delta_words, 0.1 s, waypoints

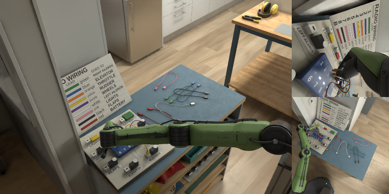R -168 983 862, 49 75 44, -68 1 74, 0, tips 15 38 124, 16 57 125, 6 45 63, -10 43 56. Base. Camera 1941, -3 66 75, 100 4 0

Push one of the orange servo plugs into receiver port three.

R down 6 away 2 open 1t501509497i501492497m500499500r500500500 B501500500
